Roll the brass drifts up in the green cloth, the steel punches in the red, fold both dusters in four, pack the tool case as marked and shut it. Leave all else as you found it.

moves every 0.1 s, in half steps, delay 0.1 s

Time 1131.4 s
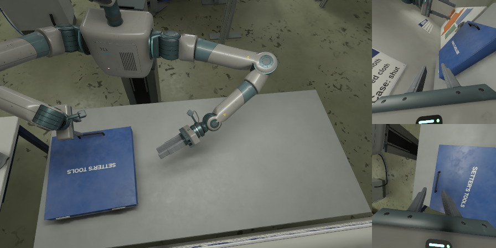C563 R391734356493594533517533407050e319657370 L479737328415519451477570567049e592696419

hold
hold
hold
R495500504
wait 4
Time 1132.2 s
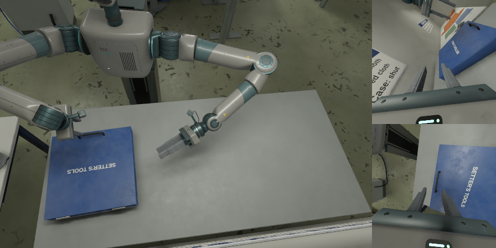C563 R391734356493594533517533407050e319657370 L479737328415519451477570567049e592696419

hold
hold
hold
hold
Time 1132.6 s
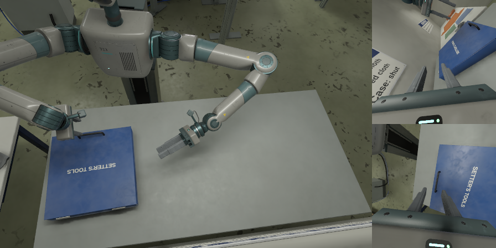C563 R391734356493594533517533407050e319657370 L479737328415519451477570567049e592696419

hold
hold
hold
hold
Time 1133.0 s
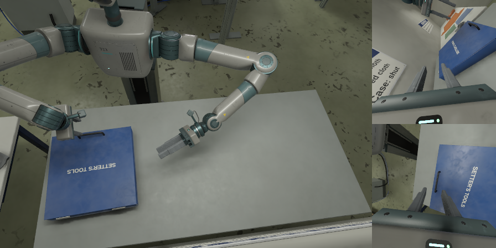C563 R391734356493594533517533407050e319657370 L479737328415519451477570567049e592696419

done
